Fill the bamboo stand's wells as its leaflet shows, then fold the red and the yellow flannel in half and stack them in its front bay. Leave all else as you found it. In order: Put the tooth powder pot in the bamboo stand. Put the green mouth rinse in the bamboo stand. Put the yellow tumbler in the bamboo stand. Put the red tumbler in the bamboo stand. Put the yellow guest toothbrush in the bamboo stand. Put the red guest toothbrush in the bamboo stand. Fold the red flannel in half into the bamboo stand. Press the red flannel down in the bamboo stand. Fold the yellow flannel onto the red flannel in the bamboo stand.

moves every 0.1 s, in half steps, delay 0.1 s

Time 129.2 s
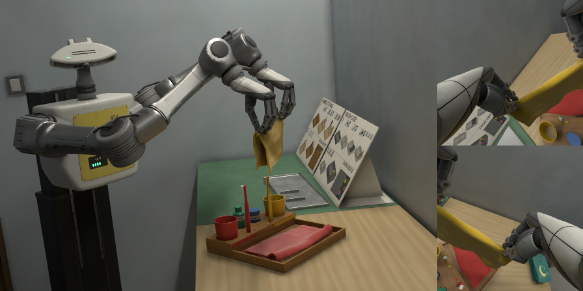C511 R524566635501600499593499462000t516538635i525552635m510556637r489551631e430563614 L541566680501600499408501538000t517461635i526447635m506446635r489449632e515515781

R442474495500532500500t504534485e481478477 L489474471500532500500t504465484
R444508497500534500500t504534485e468474464 L493508470500534498500t504465485
R454548500500530502500t504534485e464480460 L497550472500530498500t504465485e514526491
R466584500500524502500t504534485e464490462 L499584478500524500500t504466485e520534491
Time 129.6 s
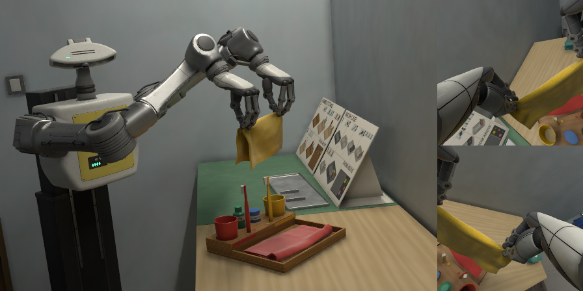C511 R513565634502600499582497443000t516538635i525552635m510556637r489551631e426559609 L540565674501600500418501557000t517461635i526447635m506446635r489449631e515515780

R476596501500518502500t504534485e469506470 L499596484498518500500t504466484m499511495e522534491
R480604501502512502500t504534485e483540481 L496606492498512500500t504466484
R484604501502510502500t504534485e490562492 L498604494498510500500t504466484
R488604501502508500500t504534485e492568496 L498606496498508500500t504465484
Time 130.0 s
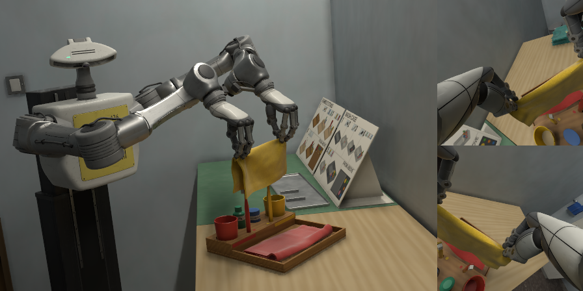C511 R509585634501600499575498434000t516538635i525552635m510556637r489551631e419561602 L541585671501600500426501567000t517461635i526447635m505446636r489449631e519521778

R492606502500506500500t504534485e490568498 L498608496498506500500t504466484
R494600502t504534485e490562500 L496604498t504466484
R494594502500502502500t504534485e490558502 L496598500500502500500t504465484
R498578496t504534485e494546504 L502582496500502502500t504465484
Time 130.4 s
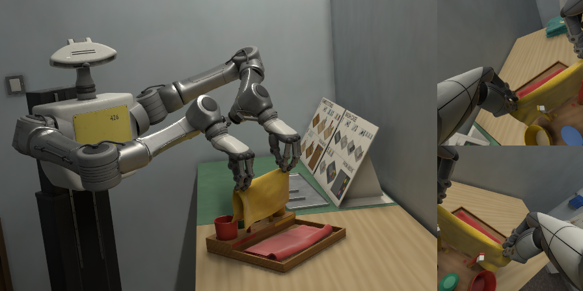C511 R508607635501600499572498431000t516538635i525552635m510556637r489551631e417575602 L541607670501600499428501570000t517461635i526447635m505446636r489449631e523532776

R506564490t504534485e494538504 L508566490t504465484
R517548481502500500500t504534485e500524506 L519548481500500502500t504465484
R530532469504500502500t504534485e506510508 L530534469502500502500t504465484
R534526464506500504500t504534485e511504511 L534526464504500504500t504465484
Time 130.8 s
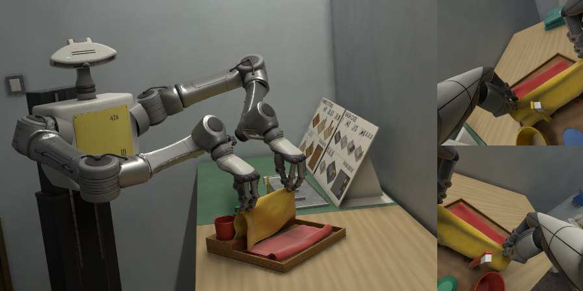C511 R510619633500600499572500431000t516538635i525552635m510556637r489551631e416583602 L543619668500600500429500570000t517461635i526447635m505446636r489449631e526539771

R536528462508500506500t504534485e517502515 L536528464508500506500t504465484
R536530464508500508500t504534485 L534530466508500508500t504465484
R534532466510500508500t504534485 L532534468508500508500t504465484
R530538469510502506500t504534485 L530540469508500508500t504465484
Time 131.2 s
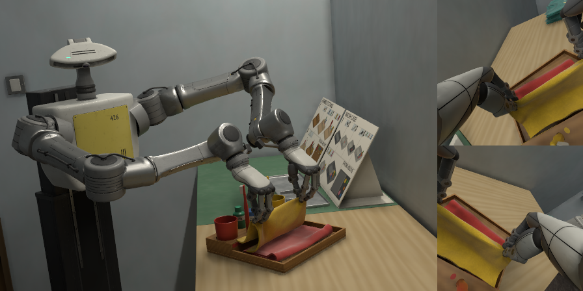C511 R517626625494600504572507431000t516538635i525551635m510555637r489551631e419583605 L551626660494600505429493570000t517461635i526447635m505446636r489449631e528542760

R527540471510502506500t504534485 L527542471510500508500t504465484
R525544473508500508500t504534485 L525544473510500508500t504465484
R523546475508500508500t504534485 L523544475508500506500t504465484
R519546479508500506500t504534485 L519544481506500506500t504465484
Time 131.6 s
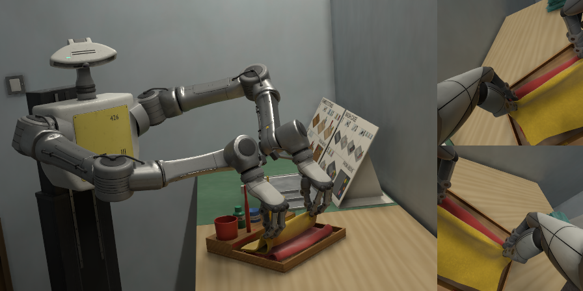C511 R524637619486598512571518432000t516538635i524551635m510555637r489551631e424585610 L558637654486598513430481569000t517461635i526447635m505446636r489449631e528546748

R513542485506500504500t504534485 L515544487506500504500t504465484
R506530490t504534485 L508530490t504465484e496524464
R500512496500500500500t504534485 L500514496t504465484
Rt504534485 Lt504465484
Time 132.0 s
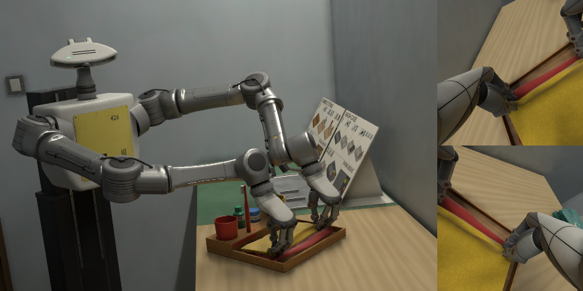C511 R527645616483597516570523432000t516538635i524551635m509555637r489551631e427588616 L561645651483597516431477568000t517461635i526447635m505446636r489449631e527553739

R496496500t504534485 Lt504465484
Rt504534485 L498496500t504465484
Rt504534485 Lt504465484
R498498500t503530487i496487493m496490494r500503500 Lt504470487i495514494m500507496r500497500
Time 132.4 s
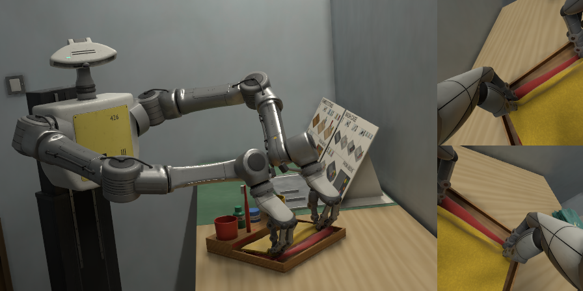C511 R527645616483597516570523432000t516538635i524551635m509555637r489551631e428588616 L561645651484597516431477568000t517461635i526447635m505446636r489449631e527552739

R498498500t501513494i500504500m498501497r500511501 L498498500t501487494i498500498m501496498r500491500
R498496500t499496499i500516501m498514499r500517501 L498496498t499505499i499486501m501484500r500478502
R500496498t498490500i498519501m500515500r500520501 L500496498t498511499i497480500m501483500r500484501
R500496496t498485501i499519499m499516499r500512499 L500494496t498514500i498481499m501484500r500491499
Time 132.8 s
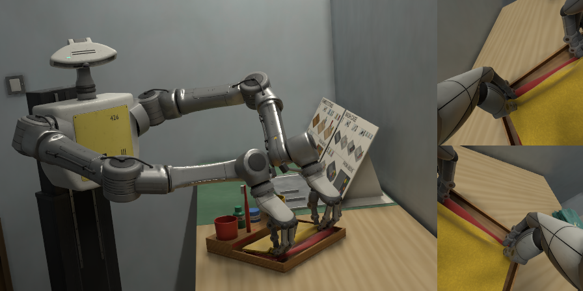C511 R528645615483597516570523432006t517540633i526560635m507563635r489564632e428588616 L561645650484597516431477568007t517461634i526440636m506437635r488435633e527553739

R502494496t498491501i499510500m499508500r500506499 L500494496t498509500i498489499m500493500r500495498
R502492496i499504500m500503500 L502492496t500503500i499497500m500498500
R502490494t500501500i499499500r500501500 L504490494t500499500
R509490488t500501500 L511488489m500501500
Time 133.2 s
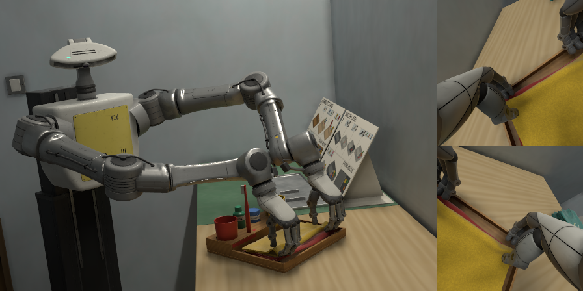C511 R529644614483597516570523432030t515528634i525574635m506573635r489573631e429587617 L562644650483597516431477568030t515472634i524426635m507426635r488427631e527553738

R519488479i500499500 L519488479i501501500
R519474481 L519476481
R508456490 L508458490
R500434496e508462500 L500432496
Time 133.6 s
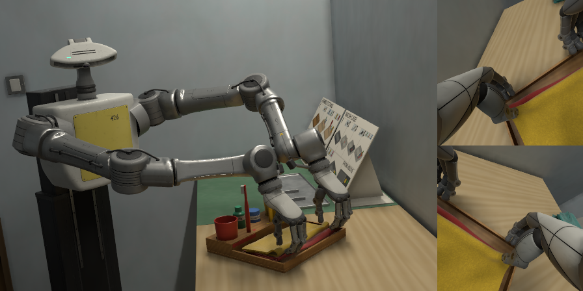C511 R533641611483597516570524432028t515528634i525573635m507573636r489573631e432584621 L566641646483597516431477568028t515471634i525427635m507427635r488426631e526553734

R496416498e508452496 L498414498
R498406498e510448500 L500406496500500500500e492458494
R498408496 L500408498e492462492
R500422498 L500420498e492468492
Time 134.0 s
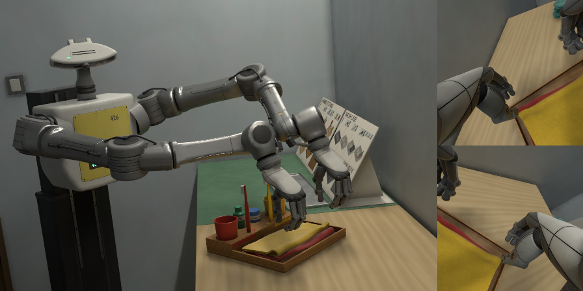C511 R533623610484597516570523432028t515528634i525573635m507573636r489573631e433575619 L566623645483597515431477568028t515471634i525427635m507427635r488426631e525545735

R500440500 L500438498
R498462500 L498462498
R496484500
L496496500
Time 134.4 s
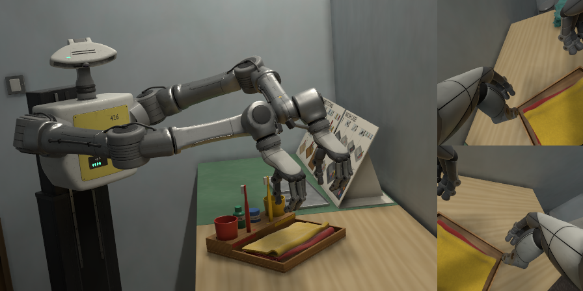C511 R534613610483597516570523432028t515528634i525573635m507573636r489573631e434567619 L567613645483597515431477568028t515471634i525427635m507427635r488426631e524539736

R496498500
hold
hold
hold
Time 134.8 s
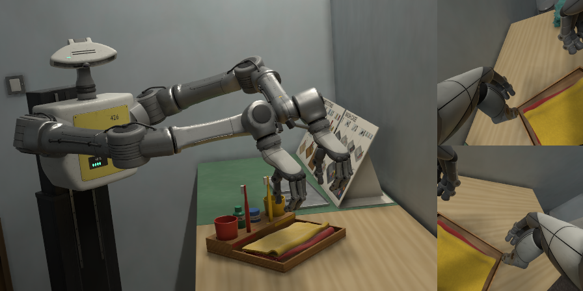C511 R534612610483597516570523432028t515528634i525573635m507573636r489573631e434567619 L567613645483597516431477568028t515471634i525427635m507427635r488426631e524539736

hold
hold
hold
hold
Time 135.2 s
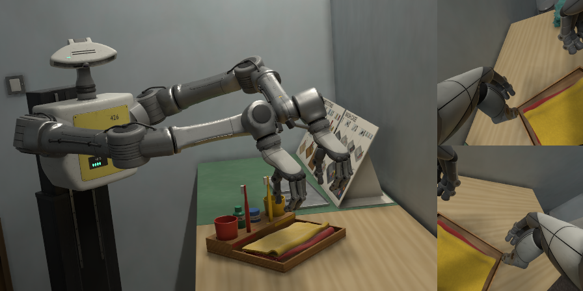C511 R534613610483597516570523432028t515528634i525573635m507573636r489573631e434567619 L567613645483597516431477568028t515471634i525427635m507427635r488426631e524539736

done
